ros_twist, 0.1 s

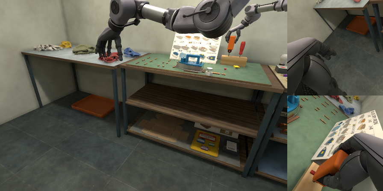R 438 -631 983, 0 0 -100, 95 32 0, 36, tips 18 21 125, 23 72 126, 5 72 126, -12 62 122, -32 63 109. L 592 425 985, 0 0 -100, -100 0 0, 96, tips 15 12 123, 26 -105 124, 5 -106 125, -16 -106 122, -40 -102 103. Base. Camera -43 846 1141, 65 -63 -43, -70 -72 1

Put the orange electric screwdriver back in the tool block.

right_twist: {linear: {x: -0.004, y: 0.010, z: -0.039}, angular: {x: 0.00, y: 0.00, z: 0.00}}
right_gripper: {position: 0.021}
right_thumb: {thumb_x: -0.008, thumb_y: -0.080, thumb_z: 0.040}
right_index: {index_x: 0.010, index_y: 0.052, index_z: 0.011}
right_middle: {middle_x: 0.000, middle_y: 0.030, middle_z: 0.010}
right_ring: {ring_x: 0.000, ring_y: 0.010, ring_z: 0.009}
right_little: {little_x: 0.000, little_y: 0.000, little_z: 0.000}
left_twist: {linear: {x: 0.000, y: 0.000, z: 0.000}, angular: {x: 0.00, y: 0.00, z: 0.00}}
left_gripper: {position: 0.096}
left_thumb: {thumb_x: 0.000, thumb_y: 0.000, thumb_z: 0.000}
left_index: {index_x: 0.000, index_y: 0.000, index_z: 0.000}
left_middle: {middle_x: 0.000, middle_y: 0.000, middle_z: 0.000}
left_ring: {ring_x: 0.000, ring_y: 0.000, ring_z: 0.000}
left_little: {little_x: 0.000, little_y: 0.000, little_z: 0.000}
cmd_vel: {linear: {x: 0.000, y: 0.000}, angular: {z: 0.00}}
